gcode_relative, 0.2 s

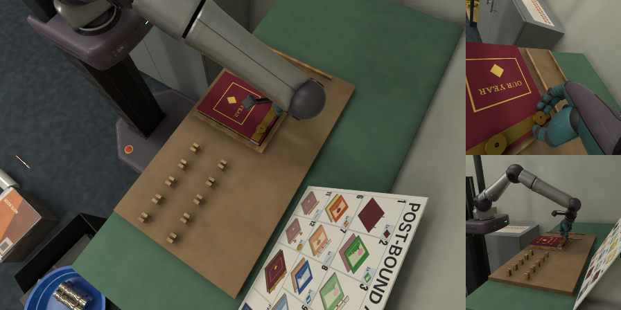R 586 78 66, 1 0 -100, -59 80 -1, 28, tips 14 25 124, 24 69 125, 6 68 126, -10 40 66, -21 39 60. Base. Camera 707 -290 702, -21 27 -94, 84 53 -4

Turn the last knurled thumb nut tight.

G91 G1 X-0.4 Y0.4 Z0.0 A0.0 B0.0 C0.0 S27.8
